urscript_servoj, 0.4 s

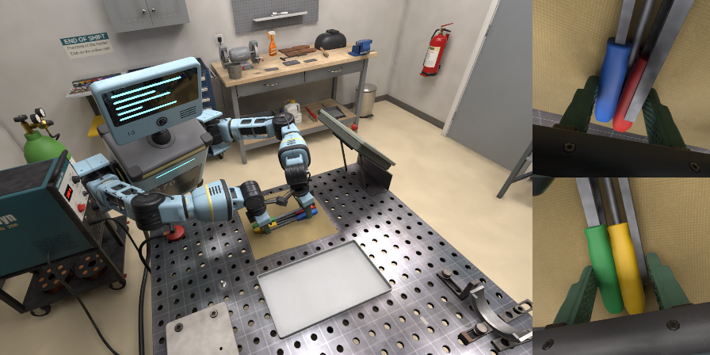R joints 131 -7 -101 62 -68 72 -4, 535 136 23, -6 24 -97, 93 -34 -14, 51. L joints 131 42 -101 87 86 -90 -65, 600 299 20, 7 19 -98, -94 34 -1, 45. Torso joints 328. Base. Camera 1079 -278 807, -60 49 -63, 68 73 -8
servoj([2.2847, -0.1166, -1.7669, 1.0788, -1.1784, 1.2599, -0.0730]) # right
rq_move(138) # right
servoj([2.2898, 0.7285, -1.7625, 1.5110, 1.5041, -1.5663, -1.1376]) # left
rq_move(150) # left
set_torso([0.328])
set_base([0.000, 0.000, 0.0000])

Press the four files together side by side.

servoj([2.2898, -0.1195, -1.7761, 1.0920, -1.1904, 1.2512, -0.0584]) # right
rq_move(145) # right
servoj([2.2884, 0.7289, -1.7632, 1.5116, 1.5031, -1.5646, -1.1376]) # left
rq_move(158) # left
set_base([0.000, 0.000, 0.0001])
